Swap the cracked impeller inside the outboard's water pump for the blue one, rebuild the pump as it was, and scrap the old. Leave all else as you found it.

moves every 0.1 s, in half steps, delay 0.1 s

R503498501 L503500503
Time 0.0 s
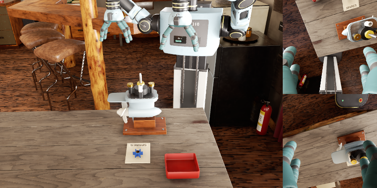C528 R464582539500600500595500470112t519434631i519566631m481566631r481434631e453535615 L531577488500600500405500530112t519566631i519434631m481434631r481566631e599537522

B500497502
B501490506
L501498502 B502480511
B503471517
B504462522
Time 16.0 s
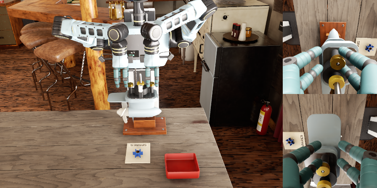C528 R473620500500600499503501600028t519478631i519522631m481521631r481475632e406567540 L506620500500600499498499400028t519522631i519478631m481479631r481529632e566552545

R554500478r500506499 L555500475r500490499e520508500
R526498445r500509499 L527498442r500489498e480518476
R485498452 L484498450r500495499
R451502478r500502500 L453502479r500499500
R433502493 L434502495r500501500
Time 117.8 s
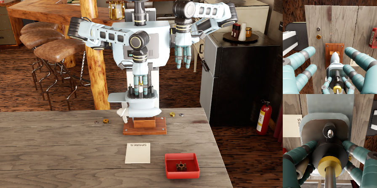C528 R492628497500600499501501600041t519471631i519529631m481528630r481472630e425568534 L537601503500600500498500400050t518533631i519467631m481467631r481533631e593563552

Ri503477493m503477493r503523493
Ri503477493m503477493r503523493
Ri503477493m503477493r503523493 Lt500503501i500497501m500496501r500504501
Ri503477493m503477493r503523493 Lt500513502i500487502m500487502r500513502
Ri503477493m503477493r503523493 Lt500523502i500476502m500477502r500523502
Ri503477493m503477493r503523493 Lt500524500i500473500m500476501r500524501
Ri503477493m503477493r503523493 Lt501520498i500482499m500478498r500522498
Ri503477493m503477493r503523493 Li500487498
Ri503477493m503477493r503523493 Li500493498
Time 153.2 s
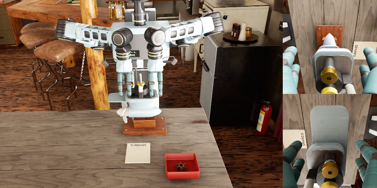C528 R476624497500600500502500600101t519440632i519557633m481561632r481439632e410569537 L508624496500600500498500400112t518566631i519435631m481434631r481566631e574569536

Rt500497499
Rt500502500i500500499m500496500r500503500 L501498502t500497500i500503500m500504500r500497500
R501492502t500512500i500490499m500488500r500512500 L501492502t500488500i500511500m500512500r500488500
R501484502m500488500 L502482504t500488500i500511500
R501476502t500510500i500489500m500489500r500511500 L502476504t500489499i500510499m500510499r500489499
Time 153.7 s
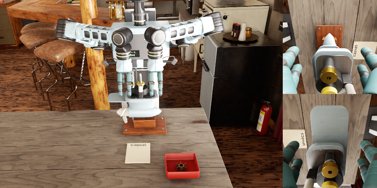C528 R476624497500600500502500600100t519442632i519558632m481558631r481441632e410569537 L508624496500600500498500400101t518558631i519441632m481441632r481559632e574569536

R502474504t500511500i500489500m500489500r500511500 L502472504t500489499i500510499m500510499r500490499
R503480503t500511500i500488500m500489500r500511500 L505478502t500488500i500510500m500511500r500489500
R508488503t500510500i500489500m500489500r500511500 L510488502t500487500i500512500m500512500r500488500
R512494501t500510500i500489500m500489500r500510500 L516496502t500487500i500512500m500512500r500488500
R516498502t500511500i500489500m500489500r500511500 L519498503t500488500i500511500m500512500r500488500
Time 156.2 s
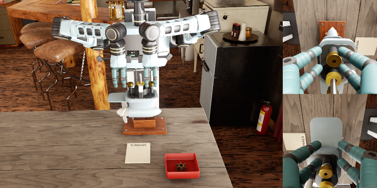C528 R470620499500600500502500600028t519478631i519522631m481522631r481476631e405568541 L503620498501600501498501400027t519522631i519478631m481478631r481525632e570567535

R558502483 L559504480r500499500e535502509
R572500490r500498501 L569502489
R566498501 L567500498
R549500535m500492499 L549502537m500510498
R518502560m500491498 L519502562m500510498
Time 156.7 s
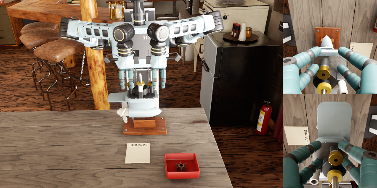C528 R479619494500600500502500600028t519478631i519522631m481527632r481478631e415568536 L512619493499600500498500400028t519522631i519478631m481474632r481522631e574568536

R476500548m500496499 L476498548m500503499
R445496525m500499500 L445496525
R432498515m500501500 L432498515
R432502504r500507498 L434500505m500499501
R450500467r500511498 L450500467r500493499
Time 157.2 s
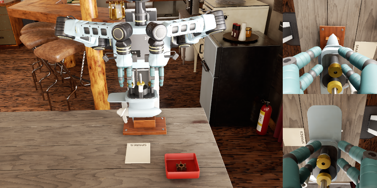C528 R474620500500600499502501600028t519478631i519522631m481522631r481470633e408567539 L508620499499600500499500400028t519522631i519478631m481479631r481529632e575567537

R483498442r500511497 L482498445r500491498
R524498456r500503499e545500478 L525500458r500496499
R555502482r500499500 L555504482r500499500
R568500491 L568500489
R566498501 L568500500m500506499
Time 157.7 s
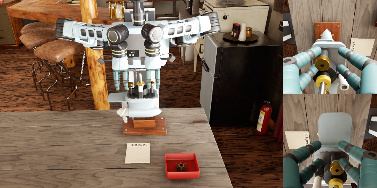C528 R473620494500600500502500600028t519478631i519522631m481527632r481479631e410568538 L506620493500600501498501400028t519522631i519478631m481471633r481521631e570568535

R551500536m500492499 L553502535m500510498
R518502560m500490499 L519502562m500510497e535488524
R476500548m500496499 L476498548m500503499e497486508
R445496525m500499500 L445494525
R432498515m500501500 L432498515m500499501
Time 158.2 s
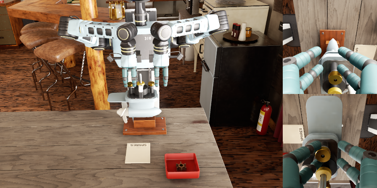C528 R480620500501600499502501600028t519478631i519522631m481521631r481476631e412567537 L512620500499600500498500400028t519522631i519478631m481479630r481522631e579567539

R434502503r500507499 L434500503
R450500467r500510499 L449500468m500499500
R481498443r500511498 L482498445r500491498
R522498457r500503499 L525500458r500496499
R554502483e547492483 L555502482r500499500
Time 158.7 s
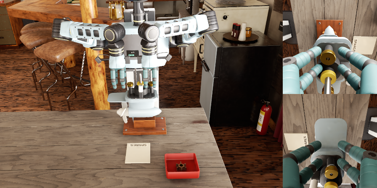C528 R469620495501600500502500600028t519478631i519522631m481522631r481479631e406569539 L502619494500600500498500400028t519522631i519478631m481478631r481522631e568567535

R568500491r500498500e559492480 L568500489
R566498501 L568500500m500506499
R553500535m500493499 L553502535m500510499
R520502559m500491498 L519504562m500510499
R476500548m500496499 L476498548m500503500
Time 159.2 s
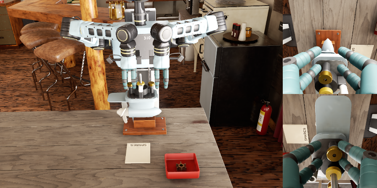C528 R481620496500600500502500600028t519478631i519522631m481524631r481478631e416568536 L515620495499600500498500400028t519522631i519478631m481477631r481522631e577569537

R445496525m500499500 L445494525
R430498516 L430496516m500499500
R432502504r500507499 L434500503r500498499
R450500467r500511499 L449500468m500499500r500493498
R483498442r500510499 L482498445r500491498
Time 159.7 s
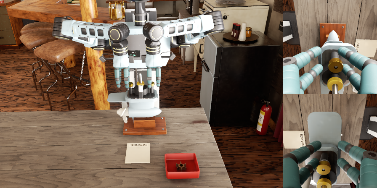C528 R471620500501600500502500600028t519478631i519522631m481522631r481474631e405568540 L504620499500600500498500400028t519522631i519478631m481479631r481527632e573567536

R524498456r500503500 L525500458r500496499e496506495
R555502482r500499500 L555504482r500499500
R568500491 L569500489
R567498503 L568500500
R551500536 L553502535m500510498
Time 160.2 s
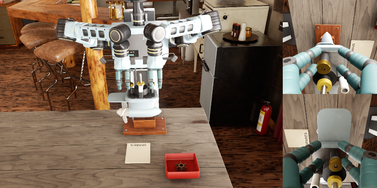C528 R474620494501600500502500600028t519478631i519522631m481528632r481478631e412569537 L507620493500600500498500400028t519522631i519478631m481470632r481522631e572568536

R520502559m500491498e482484514 L519504562m500510498
R475500546m500496499 L476498548m500503499
R445496525m500499500 L445494525
R432498515 L430496516m500499500
R434502503m500501500r500507499 L434500503
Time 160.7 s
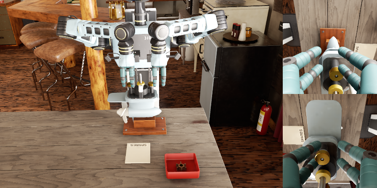C528 R477620500500600499502501600028t519478631i519522631m481521631r481470632e410567538 L511620499500600500499500400028t519522631i519478631m481479631r481526632e577567538

R450500467r500511498 L449500468r500493499
R481498443r500511498 L482498445r500491499
R524498456r500503499 L525500458r500496499
R555502482r500499500 L557504481r500499500
R568500491 L569502489
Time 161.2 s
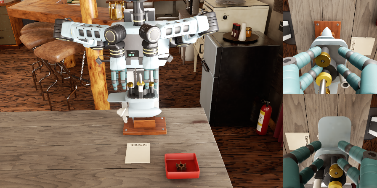C528 R470620494501600500502500600028t519478631i519522631m481522631r481480631e408569538 L503620493500600501498501400028t519522631i519477631m481478631r481521631e568568534

R566498501 L570500499r500501500
R551500536m500492499 L551502536m500510499e548492524
R519502562m500490499 L518502560m500510499
R476498548m500496499 L476498548m500503500
R445496525m500499500 L445496525
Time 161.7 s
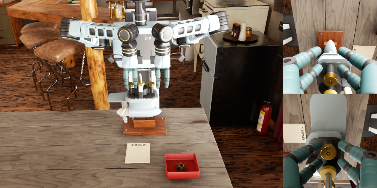C528 R481620499500600500502500600028t519478631i519522631m481521631r481478631e414568536 L515621498499600500498500400028t519522631i519478631m481479631r481522631e579568539

R432498515m500501500e449500523 L430498516m500498500
R434502503r500507499 L434500503
R450500467r500511499 L449500468m500499500r500493499
R481498443r500511498 L482498445r500490499
R522500457r500503499 L525500458r500496499
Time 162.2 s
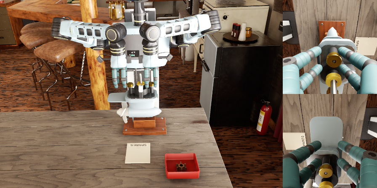C528 R469620498501600500502500600028t519478631i519522631m481522631r481478631e405568540 L502620497500600500498500400028t519522631i519478631m481478631r481524631e570567536

R553502487r500499500 L556502488r500499500
R568500511 L570500510r500501500
R568498515 L567500514
R551500506m500495499 L549502507m500507499
hold
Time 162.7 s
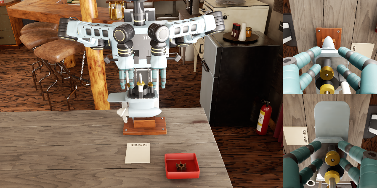C528 R479620496500600500502500600028t519478631i519522631m481524631r481478631e414568536 L513620495499600500498500400028t519522631i519478631m481476631r481522631e576568537

R501500502m500499500 Lm500501500
L495496504
hold
hold
hold
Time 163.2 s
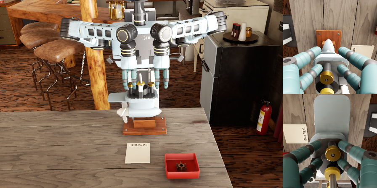C528 R481620496500600500502500600028t519478631i519522631m481522631r481478631e415568536 L514620495500600500498500400028t519522631i519478631m481478631r481522631e578568538

hold
L501500502
hold
hold
hold
R501498530 L501498530
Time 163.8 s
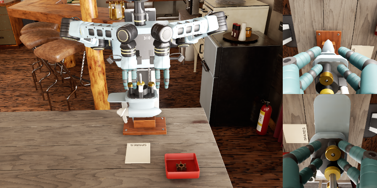C528 R481620496500600500502500600028t519478631i519522631m481522631r481478631e415568536 L514620495500600500498500400028t519522631i519478631m481478631r481522631e578569538

R497498552 L497498552
R479498540 L477498541
R457498511 L456498513
R438500504 L438500504e446490483
R426502507r500504499 L431500507
